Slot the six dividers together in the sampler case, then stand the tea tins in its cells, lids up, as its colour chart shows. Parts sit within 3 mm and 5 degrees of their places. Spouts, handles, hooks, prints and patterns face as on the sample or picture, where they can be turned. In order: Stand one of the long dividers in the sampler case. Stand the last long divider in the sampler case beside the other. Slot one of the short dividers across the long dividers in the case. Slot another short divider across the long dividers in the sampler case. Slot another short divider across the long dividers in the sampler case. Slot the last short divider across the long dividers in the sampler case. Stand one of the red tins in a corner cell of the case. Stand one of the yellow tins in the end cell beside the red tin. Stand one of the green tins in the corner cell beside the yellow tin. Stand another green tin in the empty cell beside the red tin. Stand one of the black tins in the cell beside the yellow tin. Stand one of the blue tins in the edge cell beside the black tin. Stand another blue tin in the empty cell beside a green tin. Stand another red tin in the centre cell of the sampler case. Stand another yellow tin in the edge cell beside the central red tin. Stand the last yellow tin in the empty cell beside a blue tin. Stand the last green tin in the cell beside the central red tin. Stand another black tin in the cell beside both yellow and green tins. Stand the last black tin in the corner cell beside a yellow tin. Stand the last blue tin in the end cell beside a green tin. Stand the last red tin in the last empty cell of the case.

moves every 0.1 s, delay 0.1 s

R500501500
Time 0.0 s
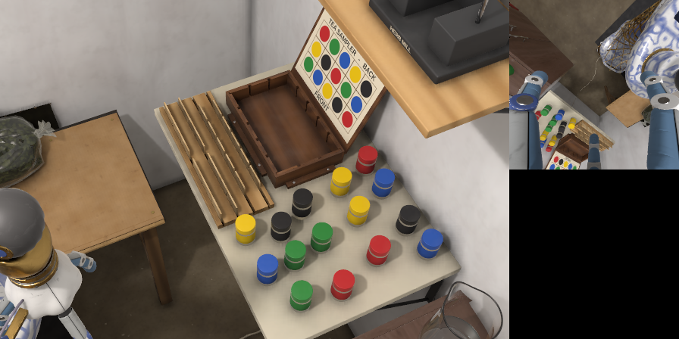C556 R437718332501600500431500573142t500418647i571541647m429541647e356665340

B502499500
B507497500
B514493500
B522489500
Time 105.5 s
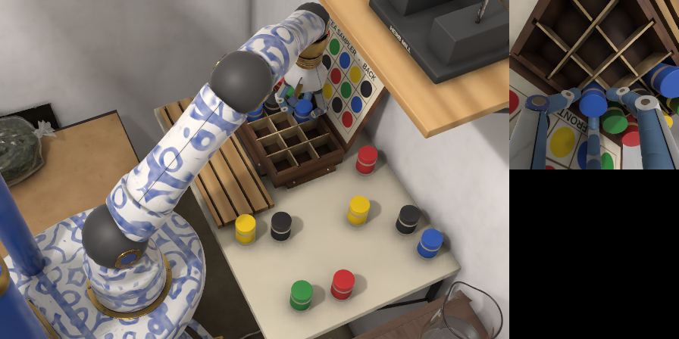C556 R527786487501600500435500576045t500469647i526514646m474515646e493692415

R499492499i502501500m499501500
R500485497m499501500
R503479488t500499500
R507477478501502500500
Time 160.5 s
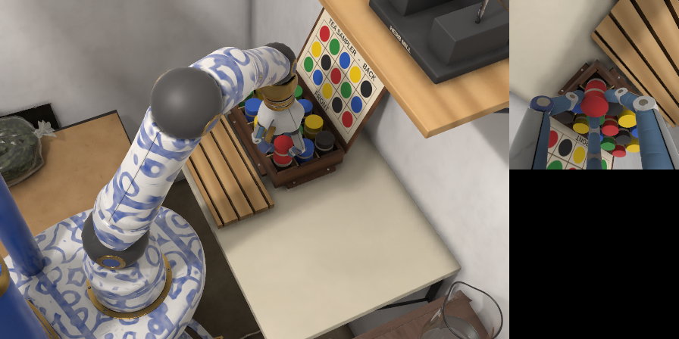C556 R516777453511599505435503576034t500476645i522513646m479513646e476671385

R500521499
R499513499t500514494i481488491m518489491
R499507499t500505498i493496497m507496497
R499505499t500499500i501500500m499500500
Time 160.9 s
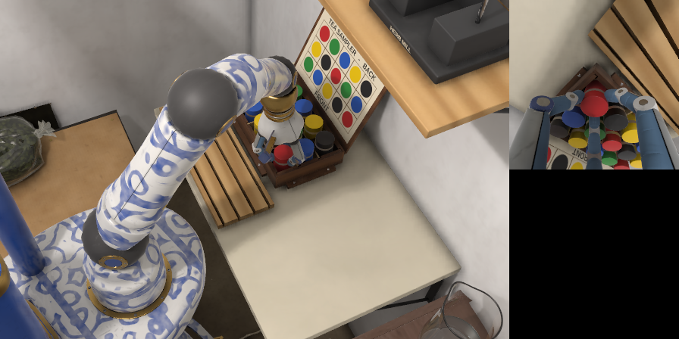C556 R516785453510599505435502576035t500476646i523513646m478513646e481674387

Rt500499500i501501500m499501500
Rt500499500i501501500m499501500
Rt500498500i502501500m499501500
Rt500496500i503502500m497502500
hold
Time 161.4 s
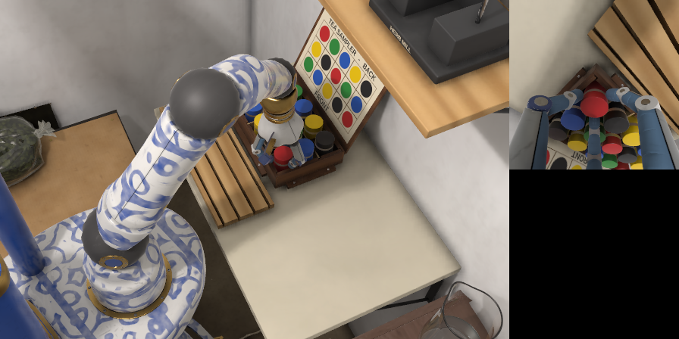C556 R516786453510599505435502576041t500472646i525514646m476515646e482674388

R499498499
R499490499t500498500m498501500
R498480498i501500500
R493466491t500498501
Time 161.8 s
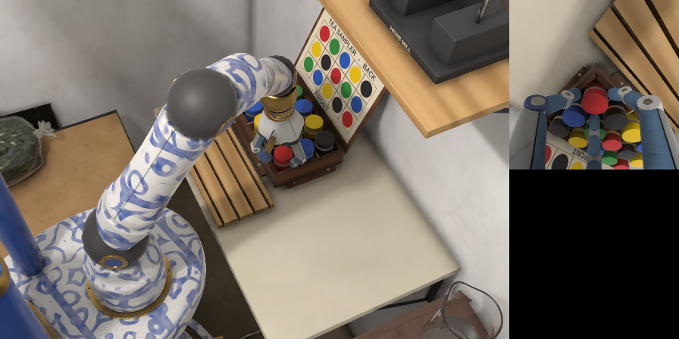C556 R516783453510599505435502576047t500469646i527516646m473516646e481674387

R487454484
R480453476
R476459472
R480471476i500501501
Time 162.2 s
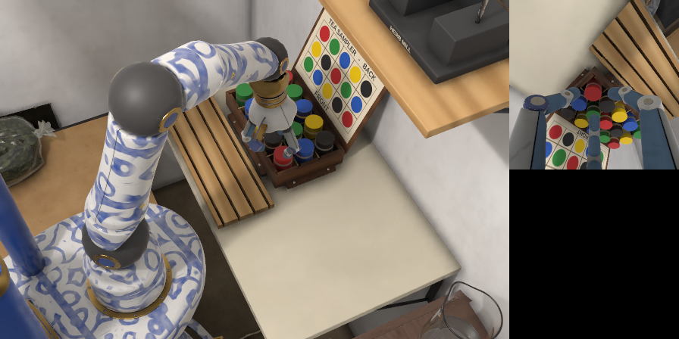C556 R511766446511599506435503576049t500467647i528516646m472517646e463666382

R485481483
R492491490
hold
R497499495
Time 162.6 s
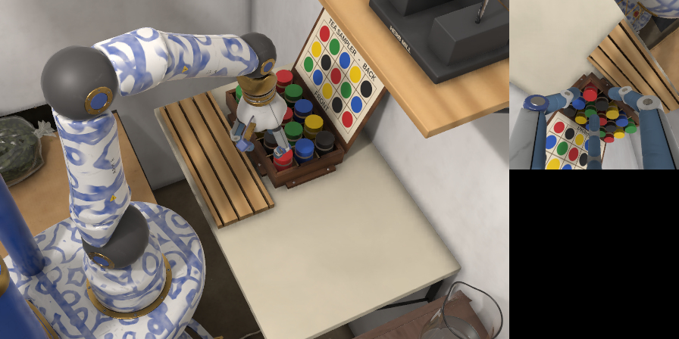C556 R506760442510599506435503576049t500467647i528517647m472517646e442664386

hold
hold
hold
hold
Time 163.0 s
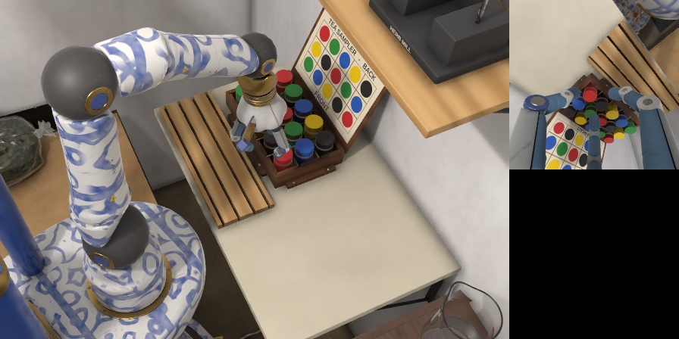C556 R506760441510599505435502576049t500467647i528517647m472517646e442664386

hold
hold
hold
hold
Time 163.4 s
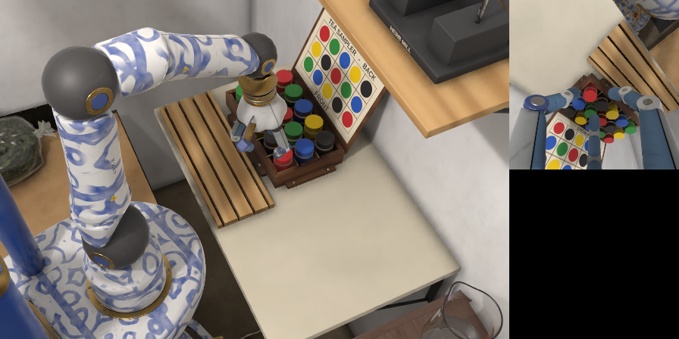C556 R506760441510599505435502576049t500467647i528517647m472517646e442664386

hold
hold
hold
hold
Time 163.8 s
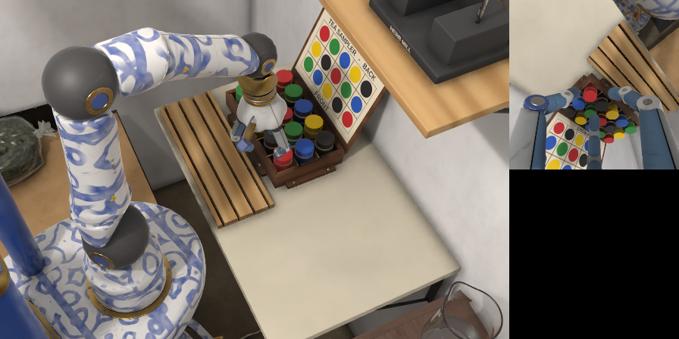C556 R506760441510599505435502576049t500467647i528517647m472517646e442664386

done
